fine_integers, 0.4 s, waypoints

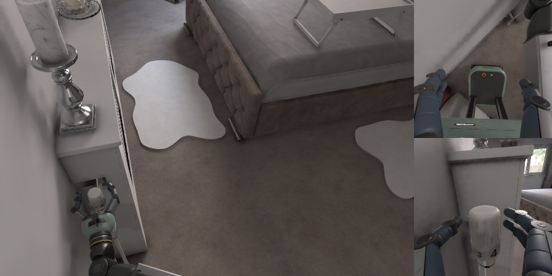R 845 -245 772, 74 -68 0, -68 -74 0, 73, tips 0 -46 145, 12 45 147, -12 45 147. L 479 74 926, 1 0 -100, 0 -100 0, 126, tips 0 75 145, 12 -74 147, -12 -74 147. Camera 347 34 1612, 28 -59 -76, -88 -47 5
84505,-24544,77197,17879,-6973,17866,7337,0,-4581,14540,1152,4466,14655,-1151,4466,14656,47871,7408,92637,31408,3,105,12610,0,7515,14544,1152,-7410,14652,-1152,-7410,14652

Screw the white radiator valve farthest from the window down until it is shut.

86215,-26182,77220,17514,-7385,17499,7380,0,-4613,14540,1151,4503,14656,-1151,4503,14656,47861,7405,92639,31410,1,106,12610,0,7516,14543,1151,-7410,14652,-1151,-7410,14652
